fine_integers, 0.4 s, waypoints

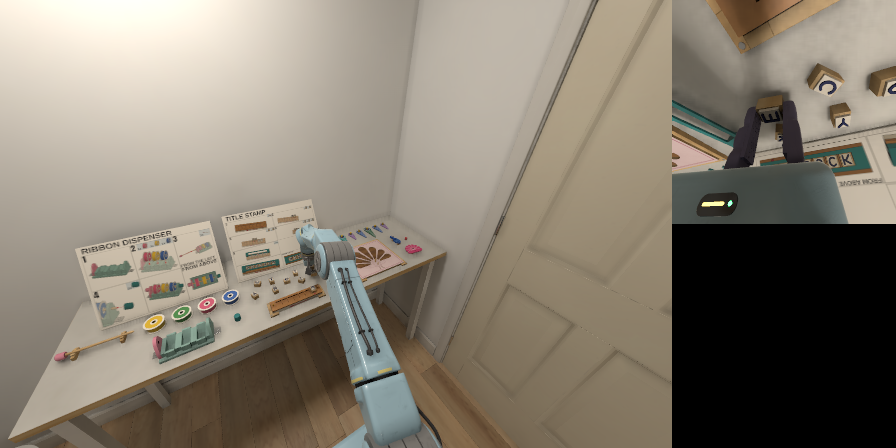R 748 -120 34, -1 0 -100, 20 98 -1, 26. Camera 20 142 730, 76 -41 -50, -47 -88 0
74793,-11958,3437,-3148,-31173,74,2602

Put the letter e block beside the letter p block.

72566,-10453,6870,-9011,-30060,76,2029
